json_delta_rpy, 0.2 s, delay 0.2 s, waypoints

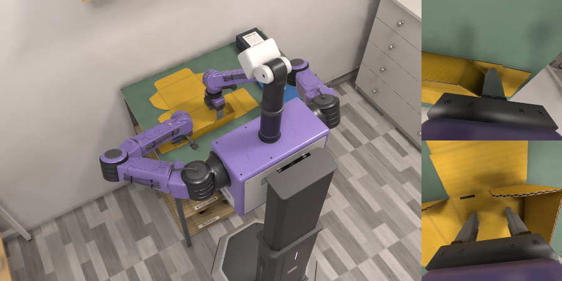R 522 -74 15, 0 0 -100, -100 0 0, 60. L 469 145 26, 34 1 -94, 0 100 1, 0. Base. Camera -556 495 1475, 53 -26 -81, -51 -86 -6

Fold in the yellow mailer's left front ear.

{"right": {"position": {"x": -0.9, "y": 0.1, "z": -16.0}, "rotation": {"roll": 0.0, "pitch": 0.4, "yaw": -0.8}}, "left": {"position": {"x": 33.4, "y": -65.5, "z": -0.9}, "rotation": {"roll": -0.4, "pitch": 19.2, "yaw": 0.0}}, "base": {"forward": -0.1, "left": 0.0, "turn_left": 0.0}}
